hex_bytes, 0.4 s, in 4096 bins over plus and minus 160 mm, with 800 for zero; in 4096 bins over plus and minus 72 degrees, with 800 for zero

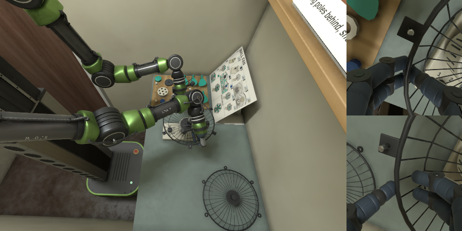R 127 723 276, 9 97 -23, -33 25 91, 16, tips 0 -16 145, 12 17 146, -12 17 146. L 38 726 525, 1 100 1, 34 1 -94, 0, tips 0 7 145, 12 -2 146, -12 -1 146. Base. Camera 877, 0 86 51, 100 0 0

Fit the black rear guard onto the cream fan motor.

7FD7EF7DB800800800FE38008008008008008008008008007FC8007DD800800800FFF800800800800800800800800800800800800
